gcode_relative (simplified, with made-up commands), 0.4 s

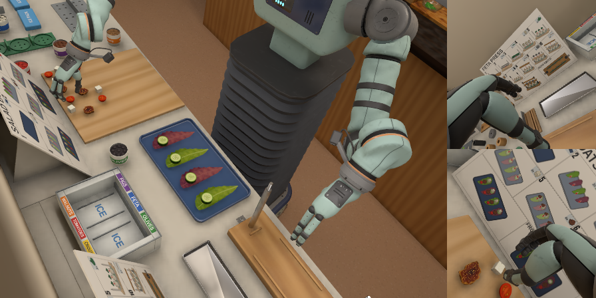R 570 -349 84, 0 0 -100, 100 5 0, 36, tips 13 15 105, 18 63 105, 4 63 105. L 506 401 286, 0 0 -100, -100 0 0, 81, tips 13 10 103, 18 -89 104, 3 -90 105. Base. Camera 963 445 908, -55 -34 -76, -68 71 17

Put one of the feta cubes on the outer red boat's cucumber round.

T1 G91 G1 X-0.2 Y0.2 Z-14.6 A0.0 B0.0 C-1.0 S29.0
T1 M100 (thumb) -0.1 6.2 -1.0
T1 M100 (index) -1.0 -2.6 -1.0
T1 M100 (middle) 0.0 -1.7 -1.0
